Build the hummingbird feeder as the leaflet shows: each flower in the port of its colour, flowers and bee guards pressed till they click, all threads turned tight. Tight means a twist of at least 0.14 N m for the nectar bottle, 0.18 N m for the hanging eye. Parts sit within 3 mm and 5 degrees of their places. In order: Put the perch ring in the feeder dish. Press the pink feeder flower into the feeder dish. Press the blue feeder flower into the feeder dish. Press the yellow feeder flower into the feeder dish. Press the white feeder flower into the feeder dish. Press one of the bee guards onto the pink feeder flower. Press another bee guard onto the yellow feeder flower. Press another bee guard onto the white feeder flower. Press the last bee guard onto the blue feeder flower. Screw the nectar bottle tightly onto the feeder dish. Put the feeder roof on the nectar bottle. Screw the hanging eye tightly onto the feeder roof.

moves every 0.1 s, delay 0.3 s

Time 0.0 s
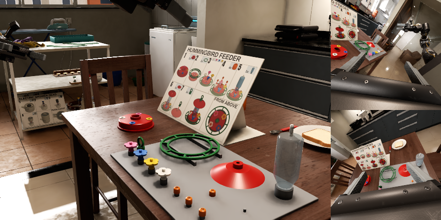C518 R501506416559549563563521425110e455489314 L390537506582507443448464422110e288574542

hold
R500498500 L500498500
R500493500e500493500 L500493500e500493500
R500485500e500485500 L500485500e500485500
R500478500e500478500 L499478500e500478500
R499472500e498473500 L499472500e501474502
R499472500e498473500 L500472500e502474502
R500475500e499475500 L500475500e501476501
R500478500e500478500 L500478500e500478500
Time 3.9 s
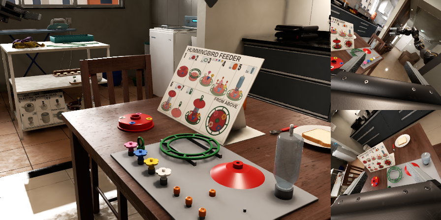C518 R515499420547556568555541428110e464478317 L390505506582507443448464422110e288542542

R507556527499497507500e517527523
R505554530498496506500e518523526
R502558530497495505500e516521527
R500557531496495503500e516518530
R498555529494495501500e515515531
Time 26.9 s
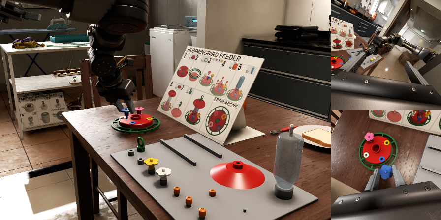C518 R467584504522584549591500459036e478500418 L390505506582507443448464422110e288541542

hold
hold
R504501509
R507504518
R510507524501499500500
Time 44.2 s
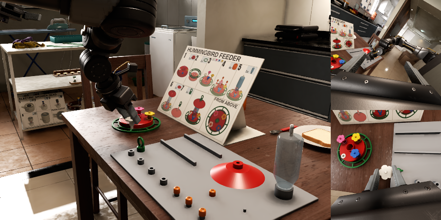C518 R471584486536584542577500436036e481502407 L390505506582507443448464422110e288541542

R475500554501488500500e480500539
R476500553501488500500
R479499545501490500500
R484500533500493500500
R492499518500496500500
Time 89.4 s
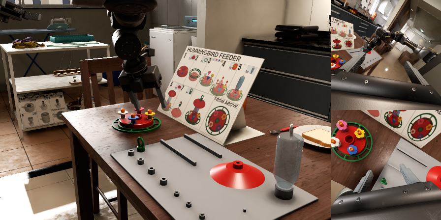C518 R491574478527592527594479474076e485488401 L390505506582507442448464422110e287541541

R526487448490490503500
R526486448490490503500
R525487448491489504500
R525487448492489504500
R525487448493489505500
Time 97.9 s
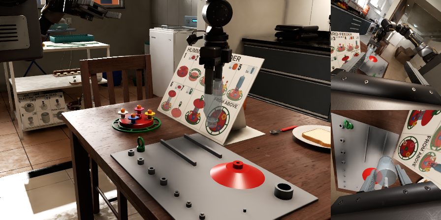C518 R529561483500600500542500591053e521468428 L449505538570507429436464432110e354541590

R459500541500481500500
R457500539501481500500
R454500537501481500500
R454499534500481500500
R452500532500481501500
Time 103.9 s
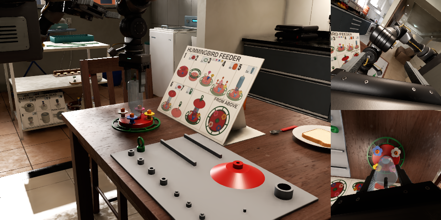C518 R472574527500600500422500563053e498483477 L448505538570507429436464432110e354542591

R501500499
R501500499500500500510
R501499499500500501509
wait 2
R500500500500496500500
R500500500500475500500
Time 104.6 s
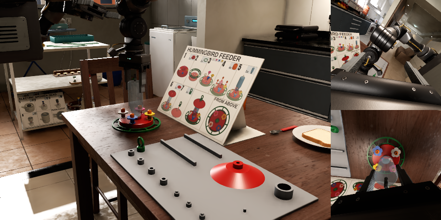C518 R472574527500600500422500563063e498483476 L449505538570507429436464432110e354542591

R500500500500452500500e497487503
R499500500500438500500
R499500500500435500500
R500500500501435500500e494484504
R501500500501435500500
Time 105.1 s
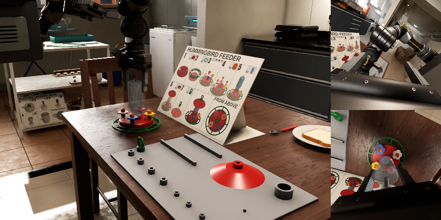C518 R473574527499600500403500525062e497480477 L449505538570507429436464432110e354541590

R501499500500435500500
R500499499500435500500
R500500499500434501500e491482505
R500500500500434501500
R500500500501435500500
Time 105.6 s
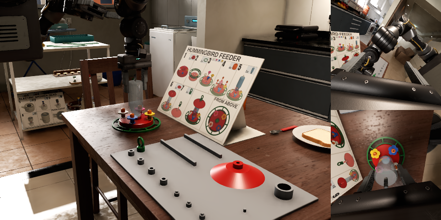C518 R472574527500600499434500425062e494472479 L449505538570507429436464432110e354541590

R500499500501434500500e496493502
R500499500501434500500e499497500
R500500500500435501500e499500501
R500501499500434501500e500500500
R500500500500434500500e500500500
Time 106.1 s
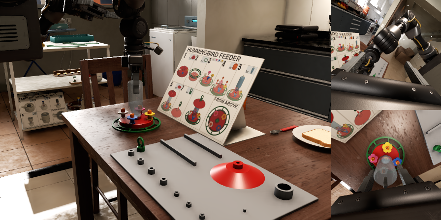C518 R472573527500600500539500408062e491466481 L448505538570507429436464432110e354541590

R500500499501434500500e500500500
R500500500501434501500e500500500
R500500500500435501500e499497500
R500500500500435500500e500500500
R499499500501435500500e501500499
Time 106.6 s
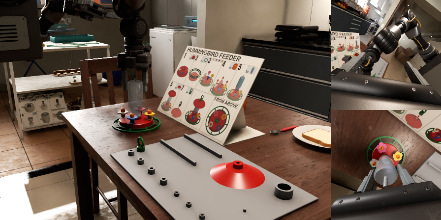C518 R472574527500600500600500496062e491466481 L448505538570507429436464432110e354541590

R500500500501434501500e501500499
R500500500500434501500e500500500
R500500500500435500500e498497501
R499500500500435500500
R500500500500439500460
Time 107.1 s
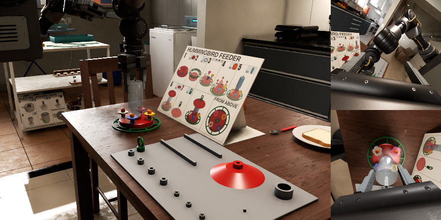C518 R472574527500600500547500588062e491466481 L448505538570507429436464432110e354541590

R501499499500460500460
R500499499500483500460
R501500499500496500460
R500500500500500501490
R500500500500501500490
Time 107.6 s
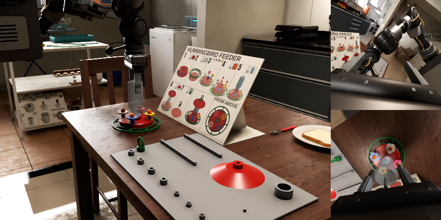C518 R472574527500600499460501592054e488462482 L448505538570507429436464432110e354541590

R500500500500505500490
R500501500500524500500
R500502500500547500500
R500503500500560500500
R500503500500564500500
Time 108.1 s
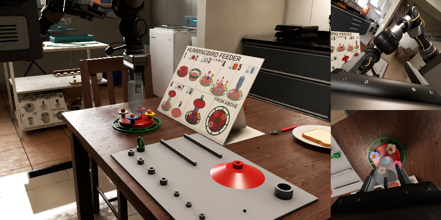C518 R472574527500600500463500593053e488463482 L448505538570507429436464432110e354541590

R500503499500565500500
R500503499499564500500
R500503499499564500500
R500503499499565500500
R500503499499565500500
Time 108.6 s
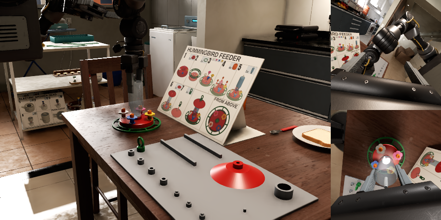C518 R472574527500600500560500580053e494471479 L448505538570507429436464432110e354541590

R500503499499564500500e505515497
R499503499499564500500
R499503499499564500500e502512499
R499503500499564500500e501507500
R500503500499564500500e498504502
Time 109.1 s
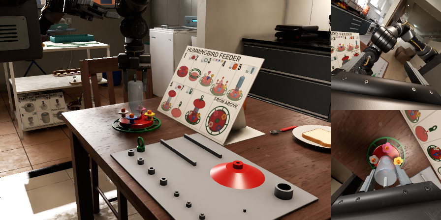C518 R473574527500600500599500484053e497479477 L448505538570507429436464432110e354541590

R500503500499565500500e498502502
R500503500499565500500e498500502
R500503499499565501500e500501500
R500503500499564501500e499501501
R500503500499564501500e499503501
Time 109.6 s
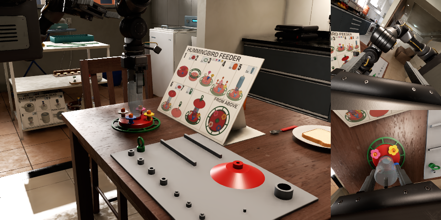C518 R472574527500600501532501405053e497480477 L448505538570507429436464432110e354542590

R500503500499565501500e499503501
R500503500499565501500e501503500
R500503499499564501500e500502500
R500503499499564501500e500503500
R500503499499565501500e500502500
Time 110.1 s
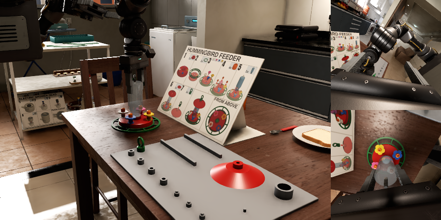C518 R472574527501600500430501428053e497480477 L448505538570507429436464432110e354541590

R501503500499565501500e502505499
R501503499500561501500
R501503499500540501500
R501503499500518501500
hold
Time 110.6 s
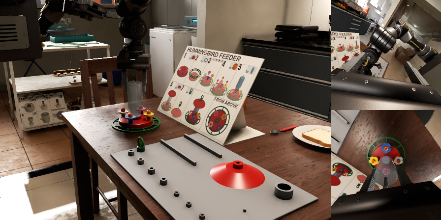C518 R472574527500600500404500529053e497482477 L448505538570507429436464432110e354542590

hold
hold
R500501499
R500500499500500501510
hold
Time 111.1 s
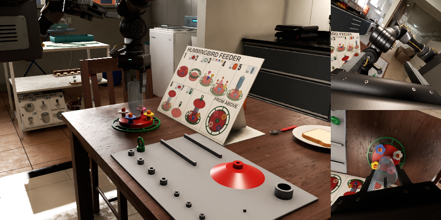C518 R472574527500600500414500552053e498483477 L448505538570507429436464432110e354541590

hold
hold
R500500500500496500500
R500500500500476500500e498491502
R500500500500454500500
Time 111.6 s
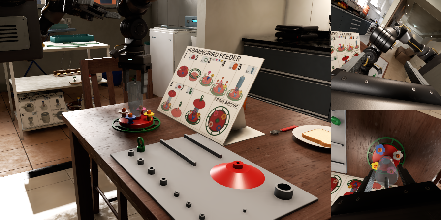C518 R472575527499600500414500552063e498483477 L449505538570507429436464432110e354541590

R500500500500441500500
R500500500500438500500e496484503
R500499500501437500500
R500499500500437501500
R500500500500438501500e493484504
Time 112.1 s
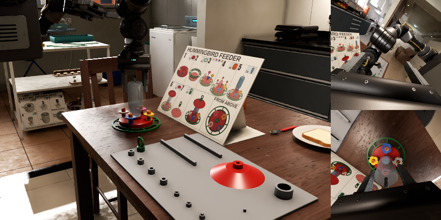C518 R472575527500600500404500471063e496478478 L449505538570507429436464432110e354541590

R500500500500438500500
R500500499501438500500
R500500499501442500460e492485504
R501500500500461500460
R500500500500482500460
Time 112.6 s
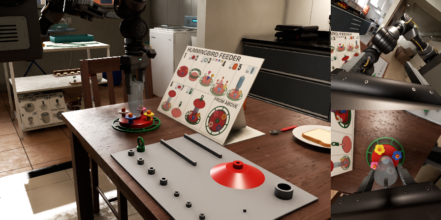C518 R472575527500600499469499405063e493470480 L448505538570507429436464432110e354541590

R499500500500496500490
R500500500500504500490
R500501500500523500490
R500502500500540500500
R500502500500533500500
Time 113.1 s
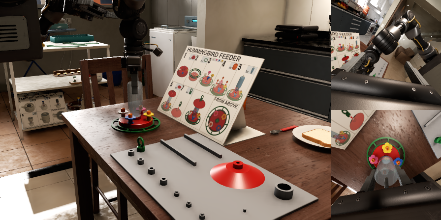C518 R472575527500600500502500400052e491467481 L449505538570507429436464432110e354541590

hold
hold
R500502500
hold
hold
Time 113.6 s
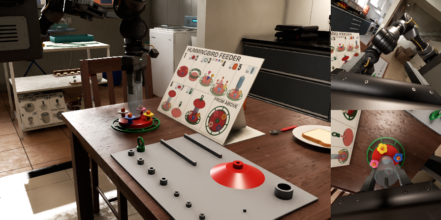C518 R472575527500600500464500407052e493471480 L448505538570507429436464432110e354541590

hold
R500503500
R500504500
R500505500500512500500
R500506500500532500500
R500506500500545500500
R500506500500544500500
R500506500500536500500
R500506500500527500500
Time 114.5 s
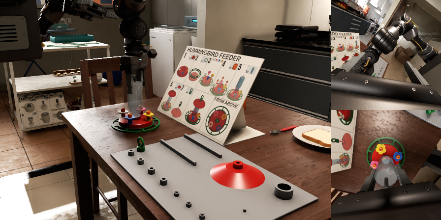C518 R472575527500600500435500424052e495474479 L448505538570507429436464432110e354541590

R501506501500521500500
R501507501500518500500
R501507501500514500500
R501506500499508500500
hold
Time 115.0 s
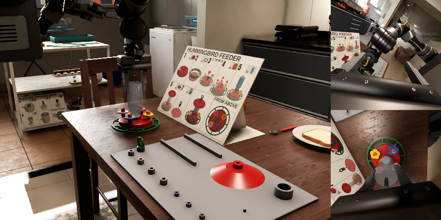C518 R472575527500600500409500458052e496478478 L448505538570507429436464432110e354541590

R501506500500502500500
hold
hold
R501503500499499500500
R501500500499497500514
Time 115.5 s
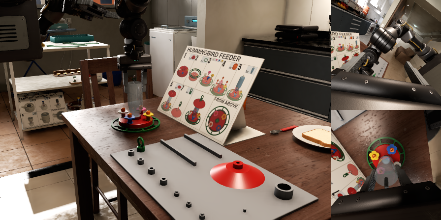C518 R472575527500600500406500467052e497479478 L448505538570507429436464432110e354542590

hold
hold
hold
R499497499
R500488500
R501476500
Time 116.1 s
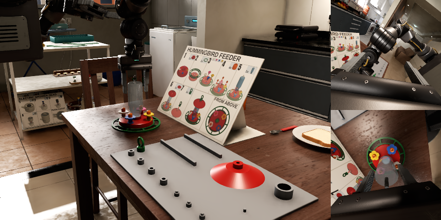C518 R472575527500600499407499464066e496478478 L449505538570507429436464432110e354541591

R502463499501499500500
R505458495501498499470
R518468486502493498500e512472479
R532486474503487496500e521482469
R542502467504482495500e528492460
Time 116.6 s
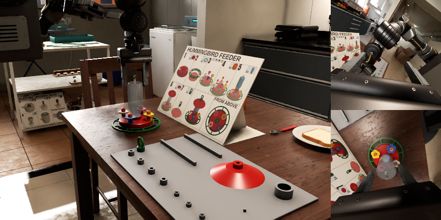C518 R473564527500600500407500464066e498470475 L449505538570507429436464433110e354541590

R546511464505481494500e529500457
R546515463504481494500e527503456
R544515463504481493500
R544514463503481492500
R543513462502482492500
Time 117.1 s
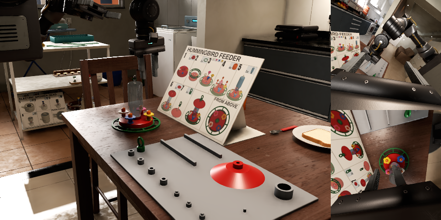C518 R492562511508599508421511440036e510465457 L449505538570507429436464432110e354541590

R544513460500482491500e516504455
R542513459499481490500e513504456
R539512458498482489500
R537512456498482489500e511516449
R536512453496482489500e509519447
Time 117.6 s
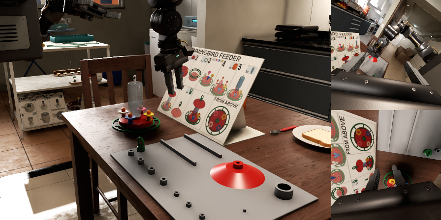C518 R512568494517598514444521420036e519468434 L449505538570507429436464432110e354541590

R534513451495482489500e506523445
R532513449493483488500e502519448
R528513448492483488500e499521448
R525513447491484488500e496521449
R523514445490484489500e492517449
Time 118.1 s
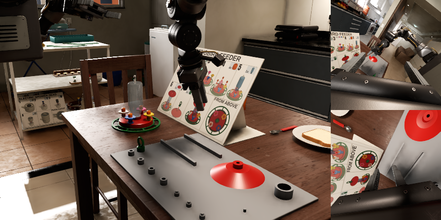C518 R530574472530594516475524406036e523477408 L449505538570507429436464432110e354541590

R521514445489484489500e488516451
R519512447489485489500e487517451
R516510455490487490500
R512507466493490493500
R507504481496494496500
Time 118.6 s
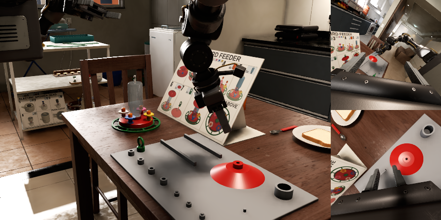C518 R543581443545589510509507401036e519486383 L449505538570507429436464432110e354541590

hold
hold
hold
hold
R501509500
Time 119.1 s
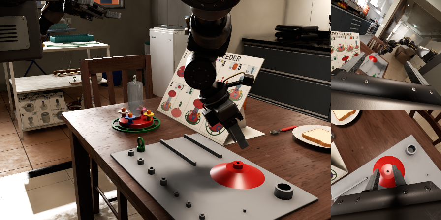C518 R546583433550586509518499402036e516488375 L449505538570507429436464432110e354541590

R502519500
R502528500
R501529500501500500500
R500525500
R499518499
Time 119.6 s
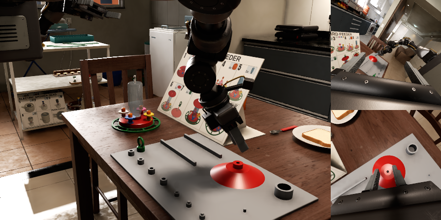C518 R547588433550586509518499402036e516492376 L448505538570507429436464432110e354541590

R499509500
hold
hold
R500500500500500500464
hold
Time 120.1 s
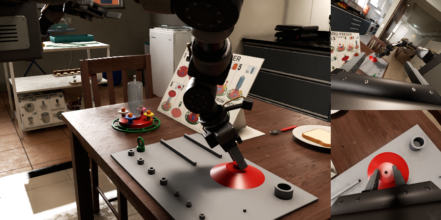C518 R547598433550586509518500402036e516496377 L449505538570507429436464432110e354541590

hold
hold
R499498500
R500490500
R500480501
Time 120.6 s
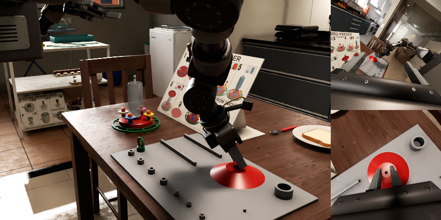C518 R547598433550586509518500402024e516496377 L449505538570507429436464432110e354541590

R497467505500499500500
R492459511500496500500
R485461525500491500500
R478470537499486500500
R473476545499483500500
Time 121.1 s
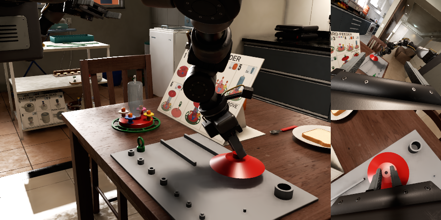C518 R546586435550586511520501402024e516491375 L449505538570507429436464432110e354541590

R472479546500483500500e510487531
R472479547500483500500
R473479547500483500500
R473479548500483500500
R473480547500483500500
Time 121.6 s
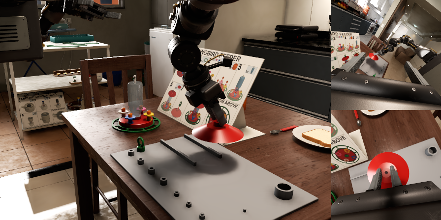C518 R533574456546586523545500411024e520485387 L449505538570507429436464432110e354542591

R472479546500483500500e504484538
R470479545500483500500e502483537
R467480543500483500500e501485539
R465480541500483500500e499485537
R462479540500482500500e497484538
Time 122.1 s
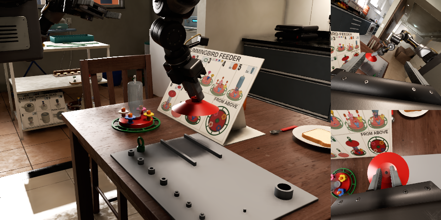C518 R518562481536586536571500430024e523478407 L449505538570507429436464432110e354542591

R461479538500482500500e495483537
R460480536500483501500e494483534
R462481532500484501500
R468484526500487500500
R477488519500490500500
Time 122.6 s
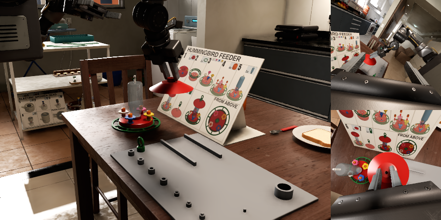C518 R501553498526586544587499451024e521470425 L449505538570507429436464432110e354541590

R487493511
R495497504501498500500
hold
hold
hold
